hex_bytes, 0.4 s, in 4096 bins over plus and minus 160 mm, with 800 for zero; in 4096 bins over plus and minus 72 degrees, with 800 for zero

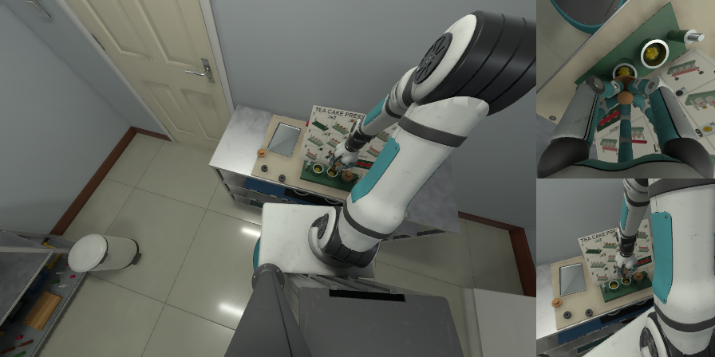R 334 755 407, -1 100 0, 29 0 96, 20, tips 0 -19 146, 17 -6 146, 10 14 147, -10 14 147, -18 -6 146. Base. Camera 920, 0 91 40, 100 0 0

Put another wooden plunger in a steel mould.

7EB7FC8428007FD7FBF7A80080F7F68008008008008008007F07F3804800800800800800800
